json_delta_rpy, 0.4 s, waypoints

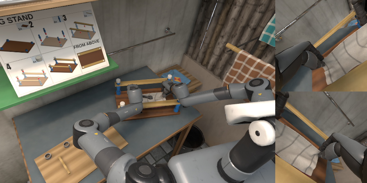R 691 -136 889, 24 0 -97, 97 0 24, 0, tips 14 42 124, 24 51 125, 6 51 125, -13 48 120. L 703 63 885, 23 -4 -97, -96 14 -23, 0, tips 16 -39 124, 24 -50 125, 6 -48 125, -13 -48 121. Base. Camera -51 303 1730, 66 -23 -71, -27 -96 7

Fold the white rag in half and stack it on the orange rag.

{"right": {"position": {"x": 14.3, "y": -1.3, "z": -11.5}, "rotation": {"roll": 0.2, "pitch": 0.8, "yaw": -0.1}, "thumb": {"thumb_x": 7.2, "thumb_y": 31.9, "thumb_z": -15.7}, "index": {"index_x": -2.0, "index_y": -19.9, "index_z": -9.0}, "middle": {"middle_x": 0.0, "middle_y": -9.8, "middle_z": -5.8}, "ring": {"ring_x": 0.5, "ring_y": 0.0, "ring_z": 0.0}}, "left": {"position": {"x": 14.5, "y": -1.0, "z": -10.9}, "rotation": {"roll": 0.2, "pitch": 1.0, "yaw": 0.0}, "thumb": {"thumb_x": 4.3, "thumb_y": -33.0, "thumb_z": -15.7}, "index": {"index_x": -1.9, "index_y": 19.0, "index_z": -8.7}, "middle": {"middle_x": 0.0, "middle_y": 9.7, "middle_z": -5.4}, "ring": {"ring_x": -0.4, "ring_y": -0.2, "ring_z": 0.0}}}
